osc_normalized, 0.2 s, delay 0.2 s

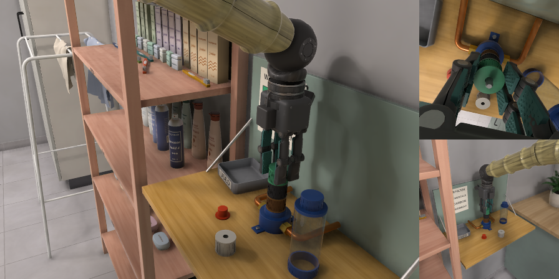R 858 -499 133, 0 0 -100, -11 -99 0, 35. Camera 404 -951 482, 50 76 -42, 84 -55 0

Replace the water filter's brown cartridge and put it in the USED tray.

[-0.001, 0.000, 0.161, 0.000, 0.000, 0.000, 1.00]
